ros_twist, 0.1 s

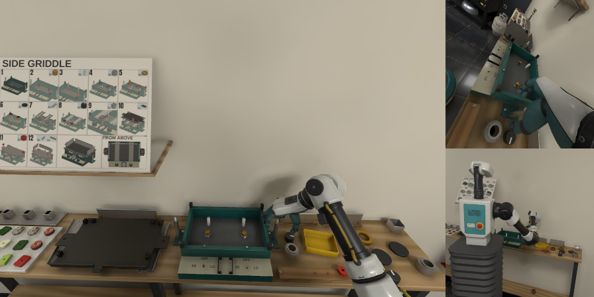R 487 -320 118, 1 0 -100, 50 87 1, 62, tips 15 8 124, 23 85 125, 6 85 125, -10 40 66, -21 39 59. Base. Head -13 28. Camera 88 -26 680, 85 -20 -49, -23 -97 0

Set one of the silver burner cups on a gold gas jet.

twist: {linear: {x: -0.078, y: -0.117, z: -0.157}, angular: {x: -0.03, y: 0.05, z: 0.00}}
gripper: {position: 0.062}
thumb: {thumb_x: 0.000, thumb_y: 0.000, thumb_z: 0.000}
index: {index_x: 0.000, index_y: 0.000, index_z: 0.000}
middle: {middle_x: 0.000, middle_y: 0.000, middle_z: 0.000}
ring: {ring_x: 0.000, ring_y: 0.000, ring_z: 0.000}
little: {little_x: 0.000, little_y: 0.000, little_z: 0.000}
cmd_vel: {linear: {x: 0.000, y: 0.000}, angular: {z: 0.00}}
head: {pan: 0.00, tilt: 0.00}
